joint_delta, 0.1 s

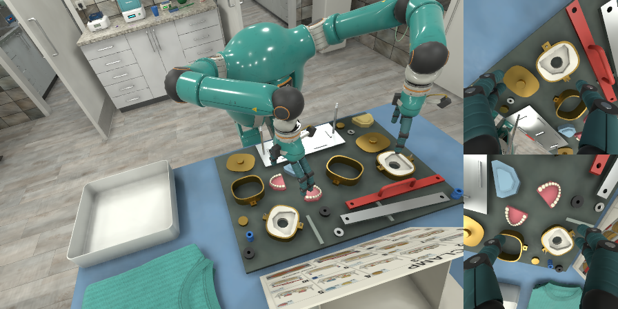R joints 132 59 -97 78 114 -88 30, 583 -182 136, 0 1 -100, 97 23 0, 115, tips 0 -67 146, 12 65 147, -12 65 147. L joints 132 59 -99 79 -65 85 0, 583 182 119, -1 0 -100, 72 -69 -1, 115, tips 0 67 146, 12 -66 146, -12 -66 146. Torso joints 399. Base. Camera 988 -393 686, -71 12 -70, 33 93 -18

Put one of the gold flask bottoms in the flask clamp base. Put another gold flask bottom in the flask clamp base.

R473471462390502524550501t500500500i500501499m500501499 L465439491413494472530501t500500500i500499500m500499500 B500500500
